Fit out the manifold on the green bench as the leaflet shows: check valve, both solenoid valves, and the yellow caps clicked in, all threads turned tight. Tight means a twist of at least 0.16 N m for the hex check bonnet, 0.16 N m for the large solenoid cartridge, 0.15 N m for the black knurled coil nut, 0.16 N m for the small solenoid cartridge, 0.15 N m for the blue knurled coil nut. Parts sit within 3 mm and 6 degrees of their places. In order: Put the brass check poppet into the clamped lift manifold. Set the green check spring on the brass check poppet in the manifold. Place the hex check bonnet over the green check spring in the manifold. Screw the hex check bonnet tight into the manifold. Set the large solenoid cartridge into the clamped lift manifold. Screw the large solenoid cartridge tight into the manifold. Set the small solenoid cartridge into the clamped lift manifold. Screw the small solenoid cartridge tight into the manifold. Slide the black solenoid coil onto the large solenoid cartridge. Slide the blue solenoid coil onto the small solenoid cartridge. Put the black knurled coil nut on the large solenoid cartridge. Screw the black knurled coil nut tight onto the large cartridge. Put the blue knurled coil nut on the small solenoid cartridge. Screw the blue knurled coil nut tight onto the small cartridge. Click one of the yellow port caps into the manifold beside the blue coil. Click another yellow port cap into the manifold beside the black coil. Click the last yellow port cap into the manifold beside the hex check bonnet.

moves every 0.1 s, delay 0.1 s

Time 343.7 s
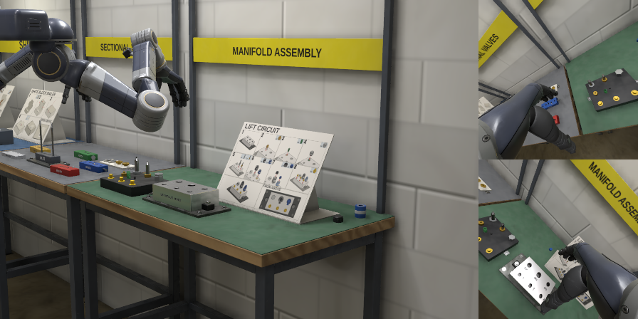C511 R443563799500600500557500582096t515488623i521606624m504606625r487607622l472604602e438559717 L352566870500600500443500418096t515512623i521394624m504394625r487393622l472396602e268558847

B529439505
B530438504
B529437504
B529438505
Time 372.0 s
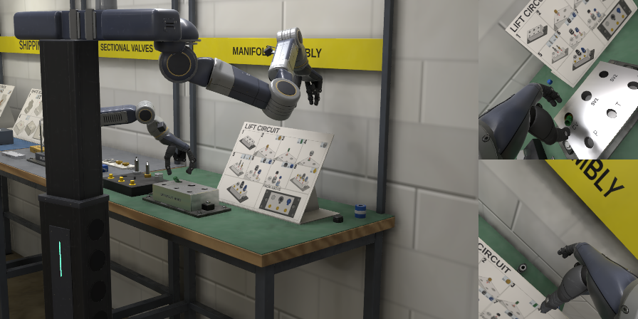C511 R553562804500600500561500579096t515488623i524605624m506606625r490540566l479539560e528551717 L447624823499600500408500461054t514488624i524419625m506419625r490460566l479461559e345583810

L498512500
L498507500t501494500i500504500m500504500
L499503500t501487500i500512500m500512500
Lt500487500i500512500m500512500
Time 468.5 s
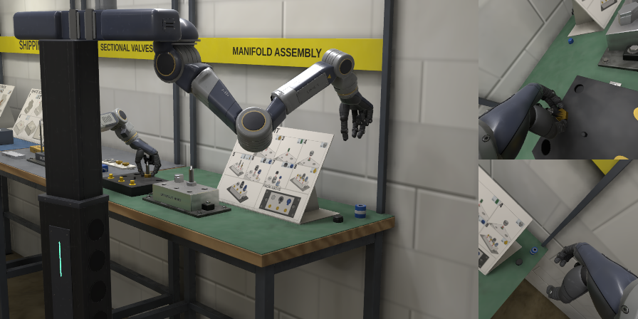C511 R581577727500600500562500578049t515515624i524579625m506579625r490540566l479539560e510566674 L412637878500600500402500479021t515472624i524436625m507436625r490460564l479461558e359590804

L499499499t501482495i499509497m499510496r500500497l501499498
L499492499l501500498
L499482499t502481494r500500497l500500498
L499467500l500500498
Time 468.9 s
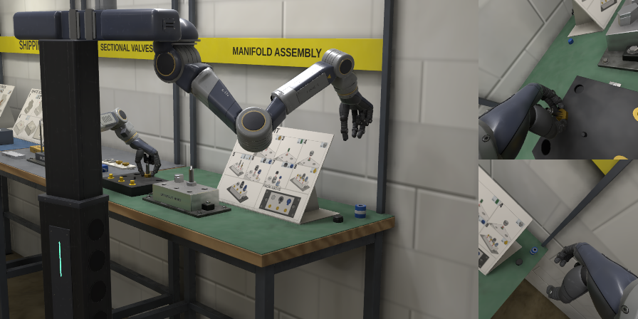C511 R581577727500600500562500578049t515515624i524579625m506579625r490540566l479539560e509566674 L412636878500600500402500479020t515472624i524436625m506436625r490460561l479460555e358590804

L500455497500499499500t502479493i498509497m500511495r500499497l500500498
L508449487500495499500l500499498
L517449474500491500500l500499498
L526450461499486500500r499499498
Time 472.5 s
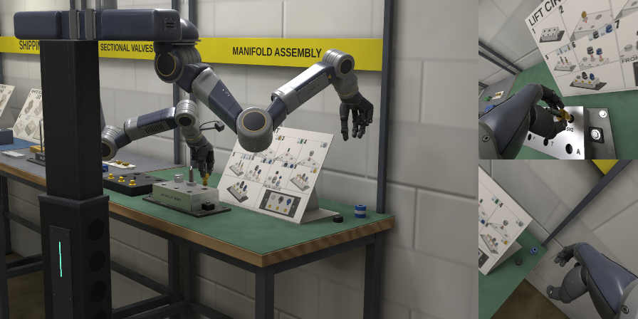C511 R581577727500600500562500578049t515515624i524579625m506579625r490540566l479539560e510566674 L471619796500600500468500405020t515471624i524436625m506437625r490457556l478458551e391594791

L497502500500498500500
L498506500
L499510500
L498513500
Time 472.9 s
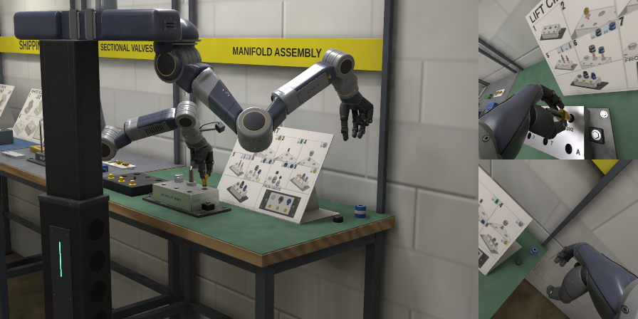C511 R581577727500600500562500578049t515515624i524579625m506579625r490540566l479539560e510566674 L471620796500600500471500404020t515471624i524436625m505437625r490457556l478458551e390594790

L498513499
L498512499
L499509500
L499505500
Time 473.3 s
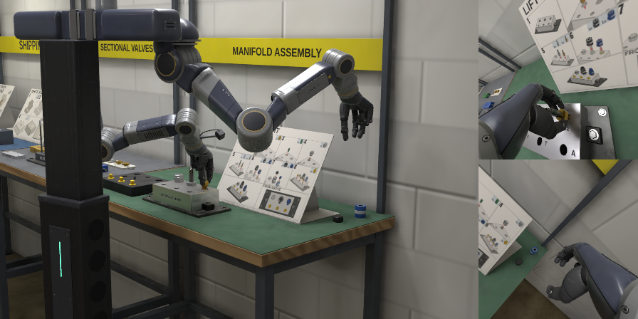C511 R581577727500600500562500578049t515515624i524579625m506579625r490540566l479539560e510566674 L471626796500600500471500404020t515471624i524436625m505437625r490457556l478458551e388595789

hold
L498500500
hold
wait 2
L498500500500511500500t500482494i499508498m500510495
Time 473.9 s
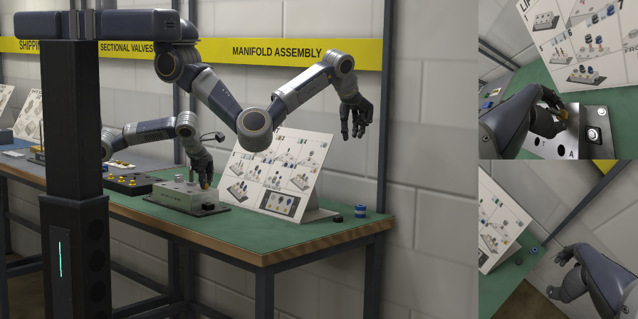C511 R581577727500600500562500578049t515515624i524579625m506579625r490540566l479539560e510566674 L471628796500600500471500404020t515471624i524436625m505437625r490457556l478458551e388595788

L498500500500525500500t500486496i499506499m501508496
L498500499500537500500t499488497i499505499m501507497e469507496
L498500499500545500500t499490498i499504499m500506498
L498500499500549500500t499491498
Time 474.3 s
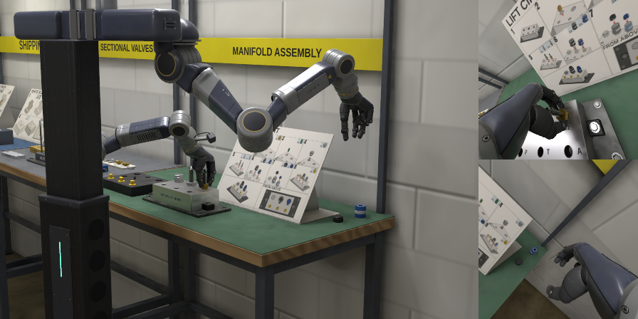C511 R581577727500600500562500578049t515515624i524579625m506579625r490540566l479539560e510566674 L471628796500600500441500419020t515472624i524436625m506436625r490457556l478458551e380597787

L498500499500550500500t499492498i499504499m500506498
L498500499500550499500t499493498
L497500500500550499500t499494498i500504499m500506498
L497500500499550500500e504486541
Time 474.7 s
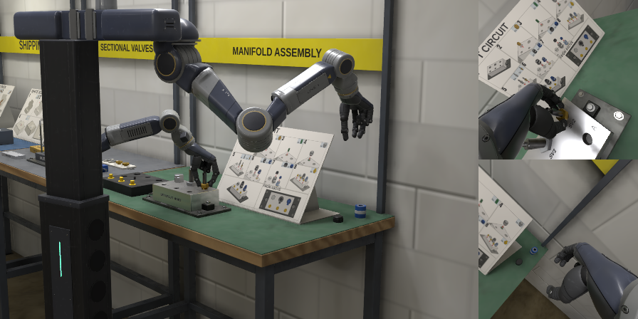C511 R581577727500600500562500578049t515515624i524579625m506579625r490540566l479539560e510566674 L471628796499600500402499480021t515472624i524435626m506436625r490457556l478458551e371598786

L497500500499551500500t499493498
L497500500499551500500t499491498i499505499m500507497
L497500500500550500500t499489498m500508497
L497499500500550500500i499506498
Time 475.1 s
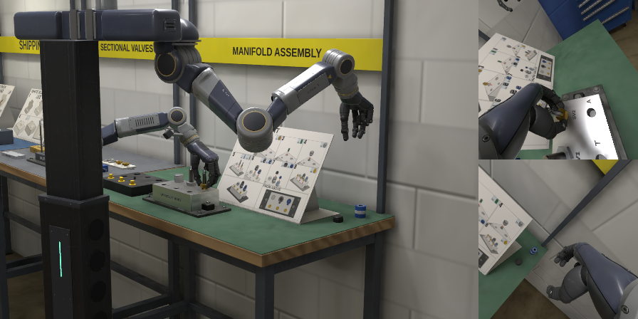C511 R581577727500600500562500578049t515515624i524579625m506579625r490540566l479539560e510566674 L471628796500600500415500553021t515471624i524435626m506436625r490457556l478458551e375590804

L497499501499550501500
L497499501499550501500t500491498m500508497
L497499501500550500500t501493498i499505499m500507497
L497499501500550500500t501494498i499504499
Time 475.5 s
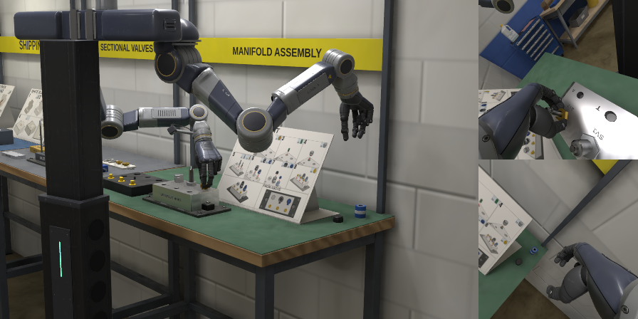C511 R581577727500600500562500578049t515515624i524579625m506579625r490540566l479539560e510566674 L471628796500600500473500596021t514471624i524435625m506435626r490457556l478458551e391578816

L497499501500551501500
L497499501500551501500e550468487
L498499501500549500500t502490498i499505499m500509497
L498498502501541500500t502487497i499506499
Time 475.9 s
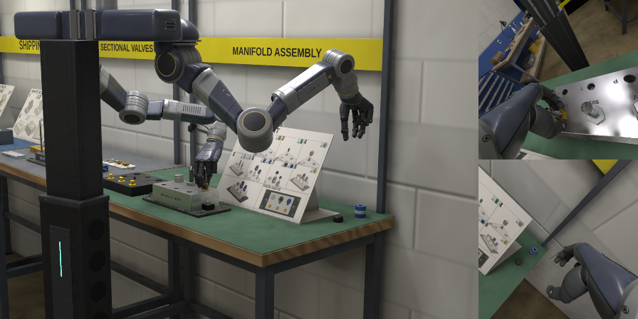C511 R581577727500600500562500578049t515515624i524579625m506579625r490540566l479539560e509566674 L471628796500600500547500588021t514472624i524436625m506436625r490457556l478458551e412566814

L498498501501532501500t501489498i499505499m500507498
Lt500497499i500502499m500502499
L499499501500501500500t499501500i500499500m500499500
L499499501500487500500t500502500i500498500m500498500
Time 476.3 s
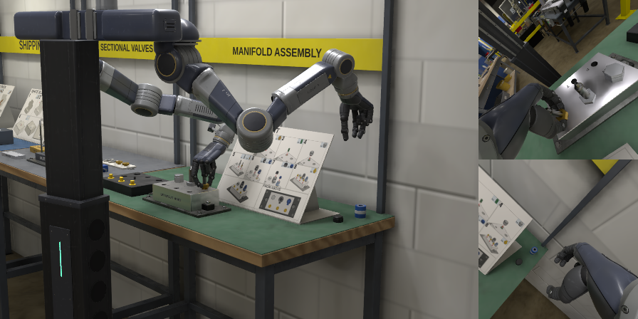C511 R581577727500600500562500578049t515515624i524579625m506579625r490540566l479539560e509566674 L471628796500600500581500558021t514472624i523436625m506435625r490457556l478458551e422560808

L498499500501475500500t500504500i500497500m500497500
L498499500501462500500t500505500i500496500m500497500e475513517
L499499499500451500500t500505500i500495500m500495499r500502504l500502504
L498499499500446500500t501503500l500501503
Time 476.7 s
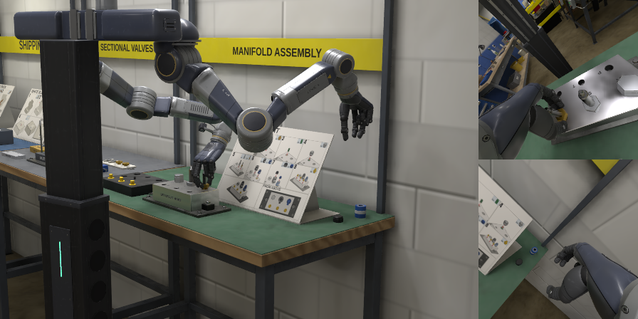C511 R581577727500600500562500578049t515515624i524579625m506579625r490540566l479539560e510566674 L471628796500600501556500583029t514476624i524432625m507432626r490457556l478458551e415564812

L498499499500446499500m500498500r500502507l501502506e448530510
L498499499500446499500i500499500r500500504
L498499498500446500500r500500504l500500503
L499499498500446500500r500500502l500500502
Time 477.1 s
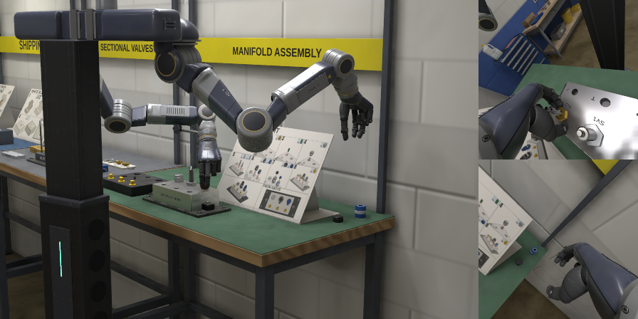C511 R581577727500600500562500578049t515515624i524579625m506579625r490540566l479539560e509566674 L471628796500600501479499598035t515478624i524428625m507428625r490459562l479461556e393577816

L499500499500446499500r500500502l500500502e458529476
L499500499500446499500r500500502
L499499499500446500500
L499499498500447500500r500501501
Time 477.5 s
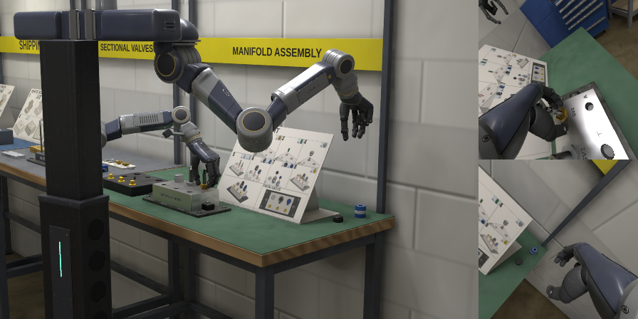C511 R581577727500600500562500578049t515515624i524579625m506579625r490540566l479539560e510566674 L471628796500600500414499551035t515478624i524428626m507428625r490459565l478461559e374590806

L499500499500447500500
L499500499500448500500
L499501499501450501500e510507474
L499501500501451501500
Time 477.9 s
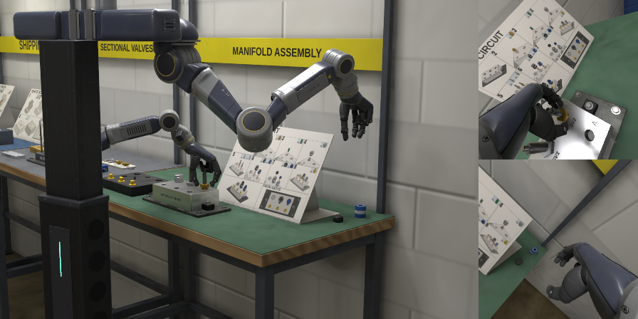C511 R581577727500600500562500578049t515515624i524579625m506579625r490540566l479539560e510566674 L471627796500600499404500474035t515478624i524428626m507428625r490460566l478461559e371598787

L498502499501451501500
L498501500501449501500
L499500500501447501500
L499500500501446501500
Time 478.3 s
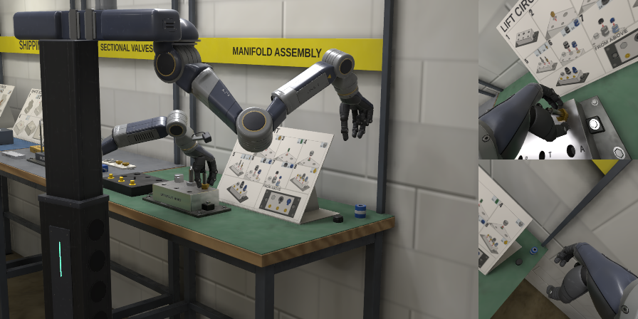C511 R581577727500600500562500578049t515515624i524579625m506579625r490540566l479539560e510566674 L471628796500600499448499415035t515478624i524428626m507428625r490460566l478461559e381597787

L499499499500446501500t500499500i500501500m500501500
L499499498500457501500t500495500i500505500m500505500
L498499497500474501500m500505500
L498499499500485501500t500496500i500506500m500505500
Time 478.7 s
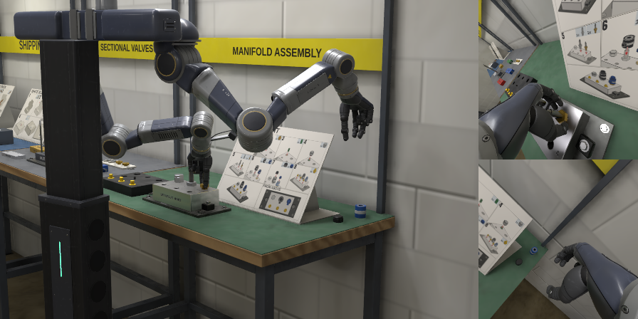C511 R581577727500600500562500578049t515515624i524579625m506579625r490540566l479539560e510566674 L471628796501600500520500402033t515477624i524430626m507429625r490460566l478461559e401591786

L498499500500488501500t500496500i500505500m500504500
L499498500500488500500t501500500i500501500m500501500e511497487
L499499500500490500500t501495499i500501499m500502499r500500499e507501478
Lt502493498i500501499m500502498r500500497l501500497
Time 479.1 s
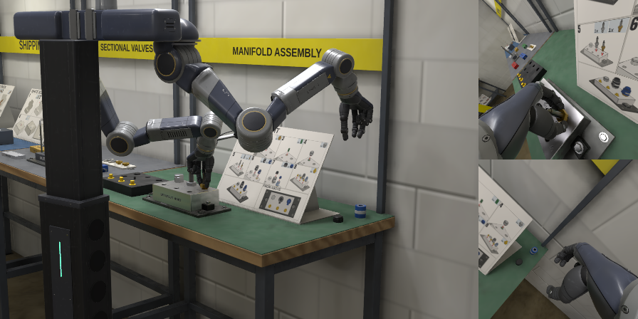C511 R581577727500600500562500578049t515515624i524579625m506579625r490540566l479539560e510566674 L471627796500600500540500409025t514475625i524436626m507434626r490460566l478461559e406589783

L498500499500499500500t501491498i500503499m500504498
Lt501493499r500500497
Lt501492499i499504500m499505499r500500497l500500498
Lt501490498i499504499m499505499l500500498
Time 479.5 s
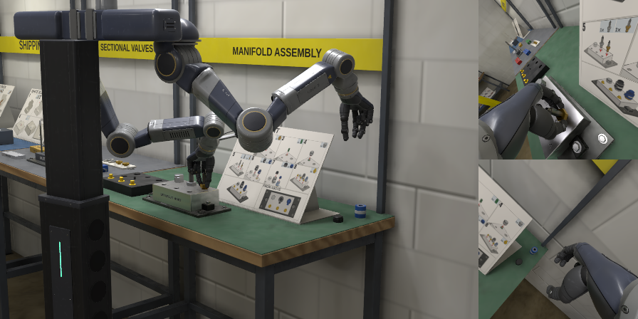C511 R581577727500600500562500578049t515515624i524579625m506579625r490540566l479539560e510566674 L471628796500600500544500410022t515473624i524436625m507435625r490460563l479461556e406590779

L499500500500501500500r500500497l500499498
L499500500500510500500t501488497i499504499m500505499r500500497l501499498
L498500500500523500500t501490498m500504499l501499498
L498500500500537500500t501488497m500505498r500499498l500499498
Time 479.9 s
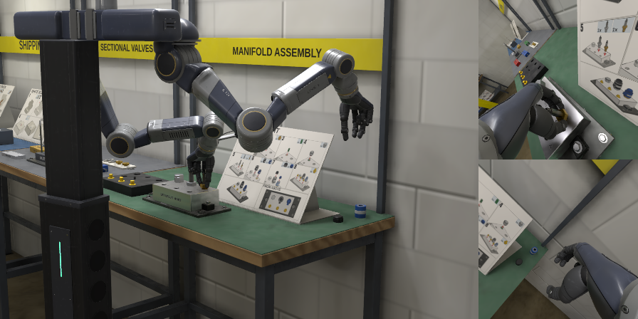C511 R581577727500600500562500578049t515515624i524579625m506579625r490540566l479539560e510566674 L471627796500600500539500408021t514472624i523437625m506436625r490460559l479460554e405590780

L498500500500548500500i500505498
L498500500500554500500t501485496i500507498m500506498r500499498l500499499
L498500500500555500500t500486496i500506498r499499499l500499499
L499500500500553499500
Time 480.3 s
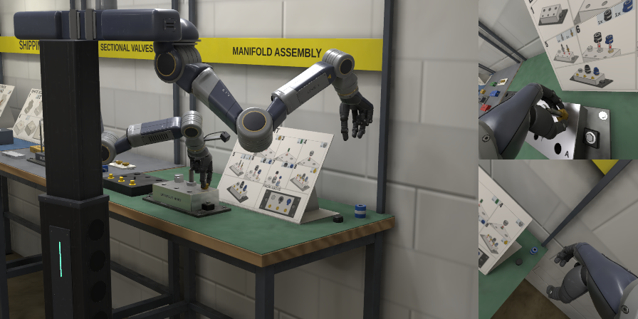C511 R581577727500600500562500578049t515515624i524579625m506579625r490540566l479539560e510566674 L471628796499600499473499404020t515472624i524437625m506437625r490459557l479459552e388597781

L499500499500551499500
L499500500500550499500t499488497m500504499r500498499e477503494
L499500500500550499500e486500508
L498500500500550499500
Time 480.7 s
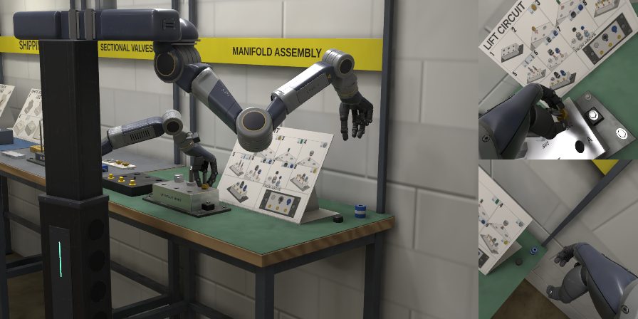C511 R581577727500600500562500578049t515515624i524579625m506579625r490540566l479539560e510566674 L471628796499600500413499450020t515472624i524437625m506437625r490458557l478458551e374600777

L498500500500551499500i499505499e503495527
L498500500499553500500t499489498
L498500500499554500500
L498500500499555500500t499490498
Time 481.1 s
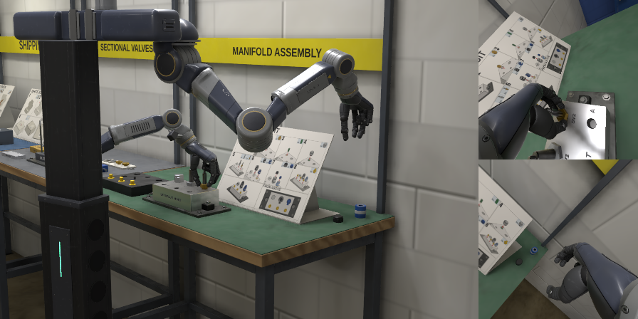C511 R581577727500600500562500578049t515515624i524579625m506579625r490540566l479539560e510566674 L471628796499600501403499525020t515472624i524437625m506436625r490457556l478458551e374598788

L498501500499555500500t499492498i499504499m501503499
L498501501499555501500t499493498
L498500500499555501500t499494498i499503499m501502499r500500501l500501501
L498500500499555501500t499495499r500501502e550461522
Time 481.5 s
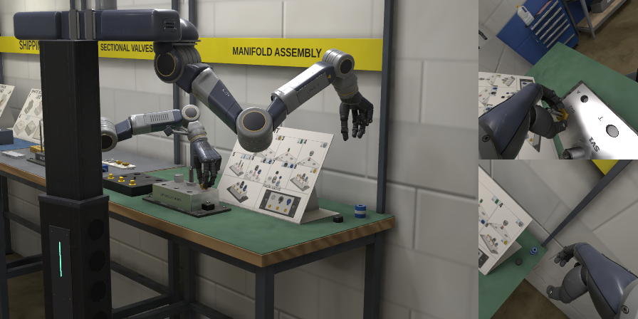C511 R581577727500600500562500578049t515515624i524579625m506579625r490540566l479539560e510566674 L471628796500600501453499588021t514472624i524437625m506436625r490457556l478458551e387587806

L498500500500555500500m500503499l501501502
L498500501500555500500t500491498i499505499m500504499l501500501
L499500500500555501500t500490498m500505499r500500499l501500500
L499500500500550501500l500499499
